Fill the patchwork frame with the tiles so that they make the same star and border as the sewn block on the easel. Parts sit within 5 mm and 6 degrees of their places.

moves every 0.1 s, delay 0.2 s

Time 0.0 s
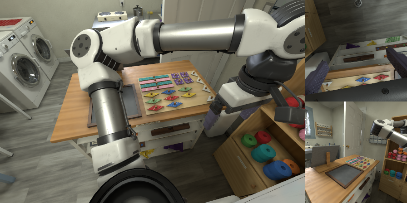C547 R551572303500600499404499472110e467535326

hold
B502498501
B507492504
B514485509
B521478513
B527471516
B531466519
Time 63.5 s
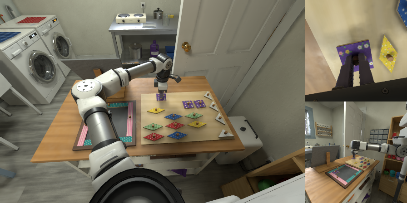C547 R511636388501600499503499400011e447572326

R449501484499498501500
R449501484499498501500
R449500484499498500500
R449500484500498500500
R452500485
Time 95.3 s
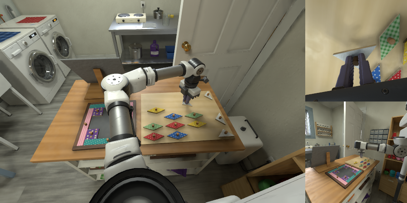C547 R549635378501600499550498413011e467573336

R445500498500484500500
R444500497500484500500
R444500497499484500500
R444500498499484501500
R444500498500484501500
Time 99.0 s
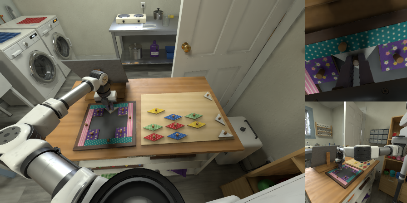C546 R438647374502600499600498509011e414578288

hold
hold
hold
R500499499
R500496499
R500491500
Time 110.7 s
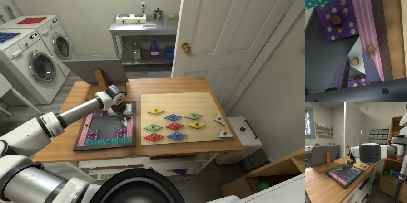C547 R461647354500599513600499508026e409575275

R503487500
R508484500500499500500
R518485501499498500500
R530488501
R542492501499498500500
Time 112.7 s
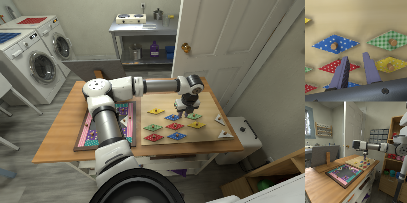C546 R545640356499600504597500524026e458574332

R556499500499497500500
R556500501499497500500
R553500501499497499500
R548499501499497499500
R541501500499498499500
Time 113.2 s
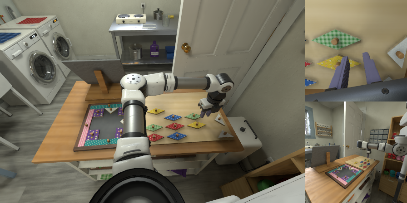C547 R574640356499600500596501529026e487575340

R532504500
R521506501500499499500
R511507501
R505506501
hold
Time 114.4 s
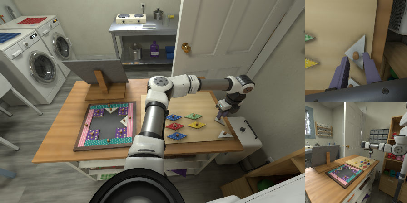C547 R595643357500600499594500533026e507577340

R500511500
R500508500
R500505500
hold
hold
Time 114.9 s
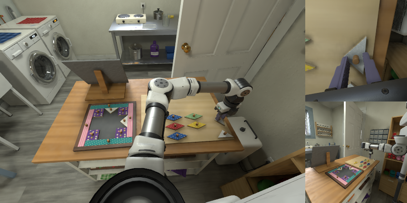C547 R595647356500600498594500533026e508580340

hold
R500500500500500500474
hold
hold
hold
hold
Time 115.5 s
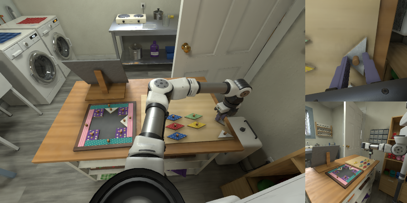C547 R595648356500600499594500533018e508580340

hold
R500496500
R500490500
R497484499500501500500
R492480498500502500500
R482481497500505500500
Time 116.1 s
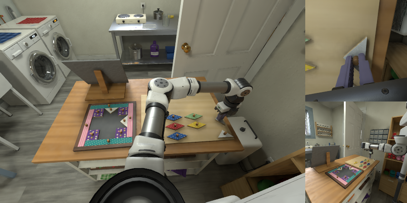C547 R595646356500600499594500533011e508579340

R470486495500509500500
R459492494499512500500e458500501
R451496493499514501500
R446499492500515501500
R444500491500516501500
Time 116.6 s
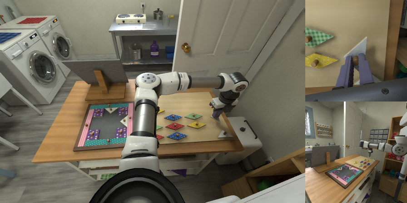C546 R583637354500600499598500521011e494575341

R444501491499516500500
R445501491499516500500
R445501491500516501500
R445501491500516501500
R445500491500516501500e449500473
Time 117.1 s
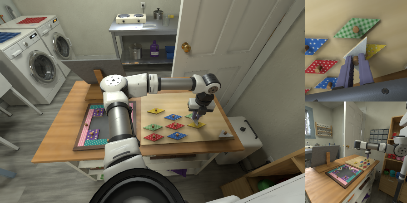C547 R554637350501600499600499492011e465573335

R445500491500516500500e451503469
R445500492499516500500
R445500492499516501500
R444501491500516501500
R444500491500516500500
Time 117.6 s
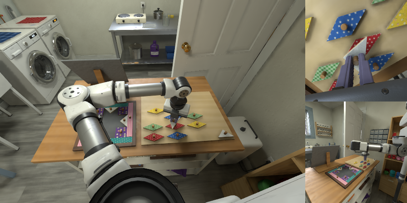C547 R525636345501600500593499463011e438573320

R445500491500515500500
R445500491500516501500e467500450
R445500491499516501500
R445500491499516500500
R445500491500516500500
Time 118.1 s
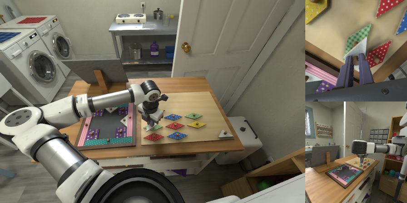C546 R495637340501600500578500438011e418572295

R445500491500516500500
R445500492500516501500e487500450
R444500492500516501500e491501453
R447500492499515500500e494500458
R453500492499514500500e497499466
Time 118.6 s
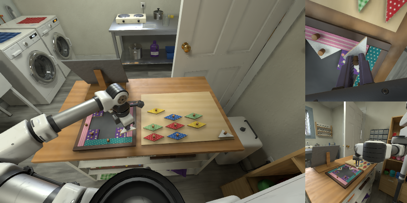C546 R466637335501600500557499418011e407571267

R463502494500512500500
R473505496500508501500
R483511497500505501500
R492515499
R497515500
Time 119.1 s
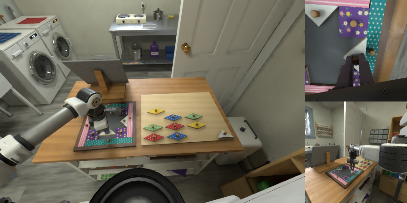C546 R444638331502600500537499407011e406573250

R500511500
R500505500
hold
hold
hold
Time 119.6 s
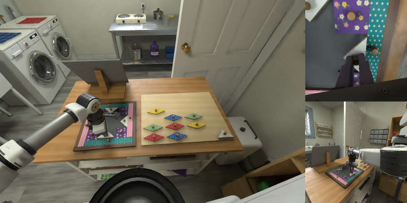C547 R442644331501600500535499406011e406575249

R501502500
R500503500
R500504500
R500505500
R500505499
R500505498
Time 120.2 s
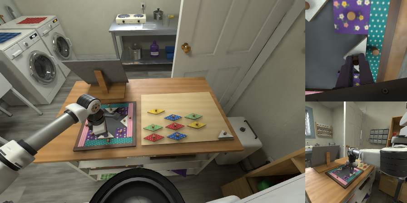C547 R442646331501600500535499406011e406576249

R500504498
R500503499
R500502499
hold
hold
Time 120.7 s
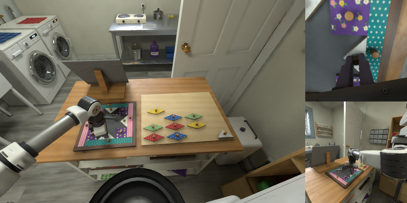C547 R442648331501600500535500406011e406577249

R500501499500500500515
hold
hold
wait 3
R500497500
R500492500
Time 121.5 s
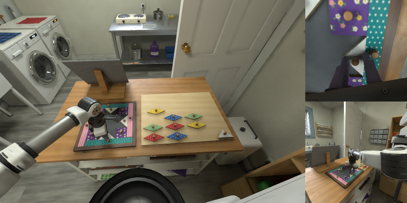C547 R442648330501600500535500406026e406577249

R503487500
R508484501
R518484501500499500500
R530488501
R540493501500498500500
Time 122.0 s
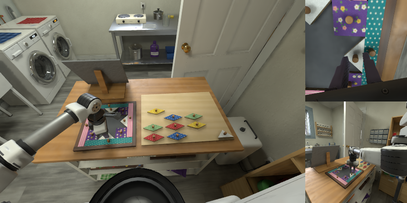C546 R444643330501600500535500406026e406575249

R549497501499498500500e501503531
R553499501499497500500
R555500501500497499500
R554500501
R554500501500498500500
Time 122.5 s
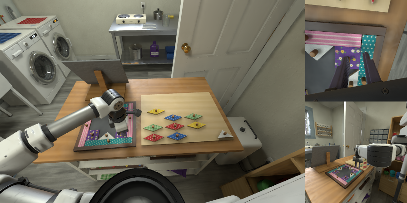C547 R468640331500600499539499408026e407574263

R554500501500497500500
R554500501
R554500501500498499500
R554500501500497499500
R554500501500497500500
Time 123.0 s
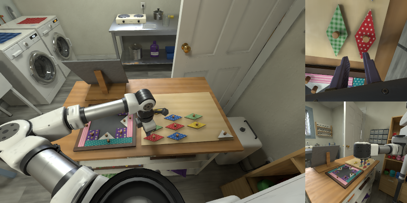C547 R496640331500600499542499409026e415575289

R554500501500498500500
R555500501500498499500
R555500501500498499500
R554500501500497500500
R553500501500497500500
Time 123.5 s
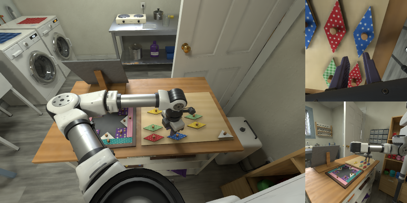C547 R525640332500600499547499412026e434576316

R554500501e551505530
R554500501501498499500e553507525
R554499501501497499500e554504521
R554499501500497500500
R553501500500498500500
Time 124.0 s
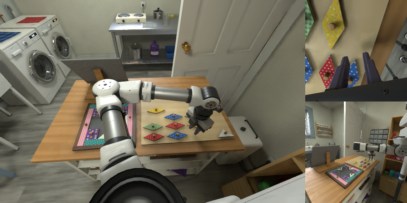C547 R551638333500600499550499414026e462576334

R553500501500498499500
R551500501500498499500
R547500501500498500500
R540501501501498500500
R530503501
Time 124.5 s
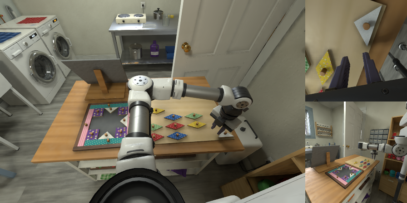C547 R579639333500600498554498416026e490577340

R520505500500499499500
R511506500
R505505500
hold
hold
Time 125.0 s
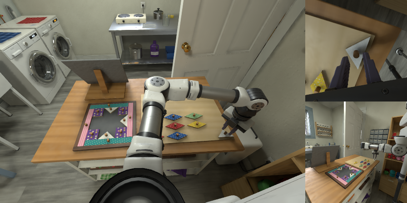C547 R594641333500600498556499417026e505578340

hold
R500504500
R500508500
R500510500
R500510500
R500508500
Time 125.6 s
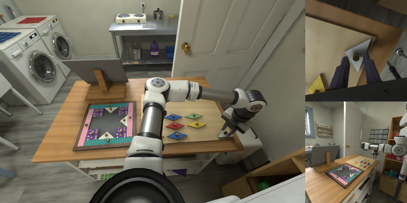C547 R594644333500600498556498417026e505579340

R500505500
hold
R500501500
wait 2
R500500500500500500474
hold
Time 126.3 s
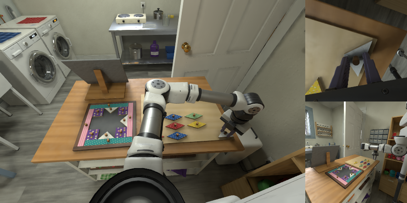C547 R594647333500600498556498417026e505581340

hold
hold
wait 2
R500499500
R500493500
R499486500
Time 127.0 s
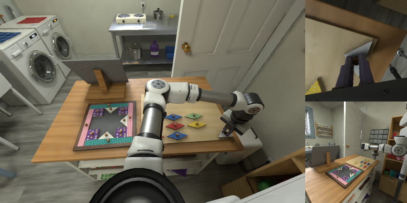C547 R594647333500600498556498417011e505581340

R494482501500502500500
R488481501500503500500
R477483502500506500500
R465488504500509501500e465495501
R455494505500511501500e455500499
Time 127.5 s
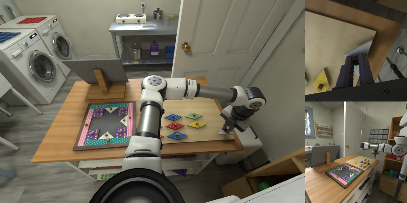C546 R592640334500600498554498416011e502577340

R449498505500513500500
R446500505500514500500
R445501505500514501500
R445500506500513501500
R446500506499513501500
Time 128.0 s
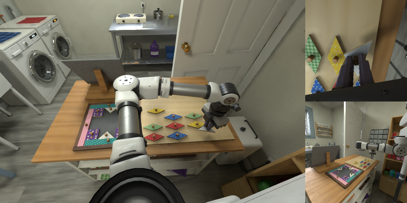C547 R568636336501600499535499406011e478576339

R446500505499514501500
R445500505500514501500e449501474
R445500506500514501500
R446500506500514500500
R446500506500514500500
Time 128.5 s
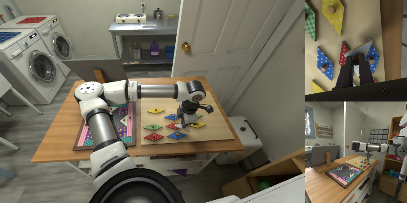C547 R539636339500600499511499401011e450575328

R445500505500514501500
R445500505500514501500
R445500506500513501500
R446500506500513500500e469502458
R446500505500514500500e473503457
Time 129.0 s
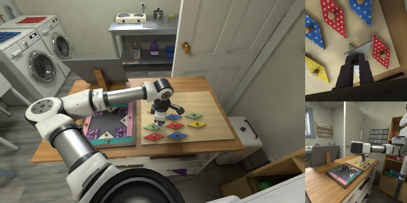C547 R507636342500600500482500402011e427573308

R445501505500514501500
R445501506500514501500
R446500506500514500500
R446499505500514500500
R445499505500514501500e491500470
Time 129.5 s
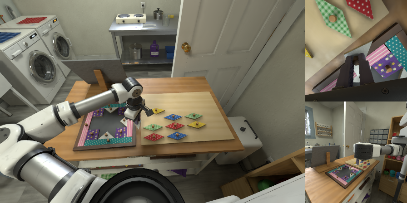C547 R478637345501600500458500409011e413574286

R445500506500514501500
R446501506499514500500
R446500505499514500500
R445499505500514501500
R446499505500514501500
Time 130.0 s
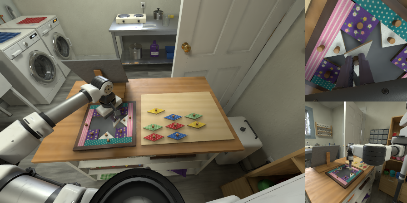C547 R449637347501600499437500423011e408574269

R451500505500513500500
R458501504500511500500
R468504503500508501500e499506496
R478508502500506501500e500508499
R488513501
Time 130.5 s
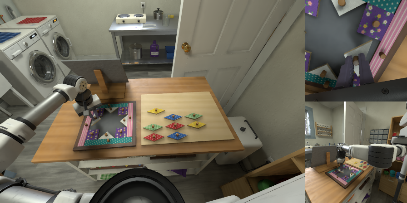C547 R424637350502600499421501439011e407573262

R496517501
R499514501
R500508500
R500503499
hold
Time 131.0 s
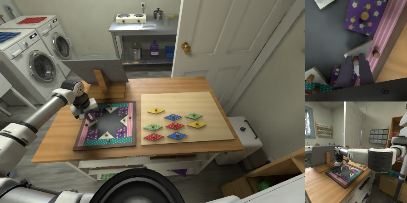C547 R419643350501600499419500442011e407577262

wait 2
R500501500
R500502500
R499504500
R499505500
R499505500
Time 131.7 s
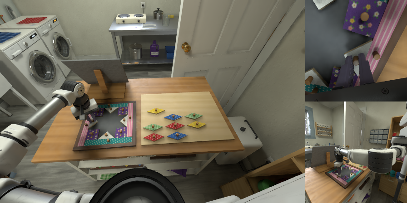C546 R419644350501600499419500442011e407578262

R499505500
R498504500
R498503500
R499502500
hold
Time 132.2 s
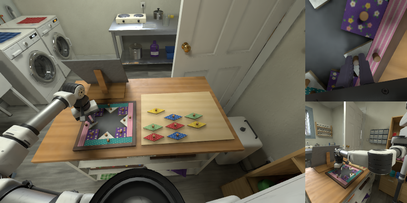C547 R419647350501600499419500442011e407579262

hold
R500500500500500500515
hold
hold
hold
hold
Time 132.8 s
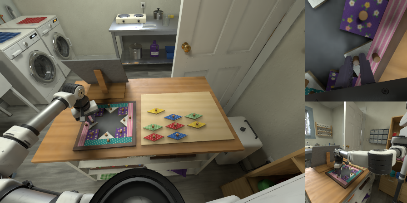C547 R418647350501600500419501442021e407579262

R500495500
R501489500
R506484498
R512483497
R523486494
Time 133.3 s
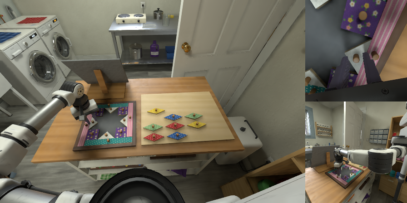C547 R419645350501600499419500442026e407578262

R535490491
R546495488
R552498487500501500500
R554500487
R554501486
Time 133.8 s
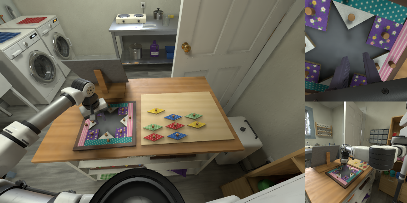C546 R436639345500600499419500442026e406575261

R554501486e501504514
R555500486500501499500e503504518
R555500486e505503524
R555500486e507502529
R554500486e509503533
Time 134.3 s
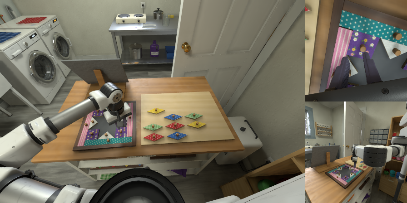C547 R462638339500600500418500443026e408575268

R553500486
R550500487
R545500488
R535502491500501499500
R525505493
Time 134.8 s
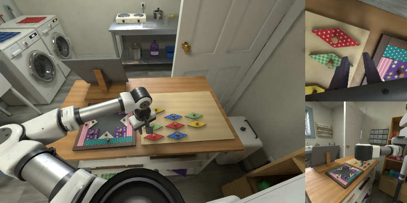C547 R490638332500600500418500443026e413575286

R516506496
R508506498
R503504500
hold
R500500500
